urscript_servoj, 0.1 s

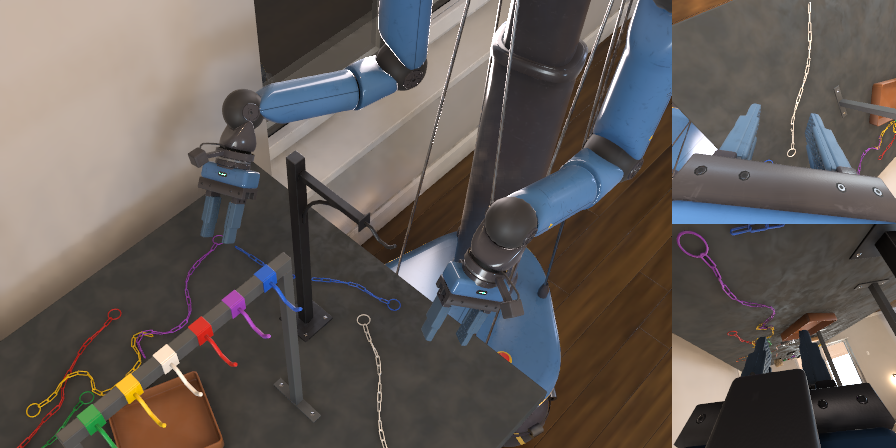R joints 34 -9 109 35 -68 144, 490 -347 116, 71 16 -68, -5 98 17, 36. L joints -15 -4 118 1 -85 -126, 487 98 143, 46 -15 -88, 53 -75 40, 54. Torso joints 787. Camera 1140 275 1292, -52 -30 -80, -50 87 0
servoj([0.5857, -0.1505, 1.9072, 0.6035, -1.1889, 2.5117]) # right
rq_move(158) # right
servoj([-0.2695, -0.0729, 2.0553, 0.0228, -1.4815, -2.1916]) # left
rq_move(108) # left
set_torso([0.787])

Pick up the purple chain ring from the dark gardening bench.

servoj([0.6111, -0.1077, 1.8544, 0.5212, -1.2937, 2.4365]) # right
rq_move(159) # right
servoj([-0.2706, -0.0716, 2.0541, 0.0201, -1.4838, -1.7739]) # left
rq_move(217) # left
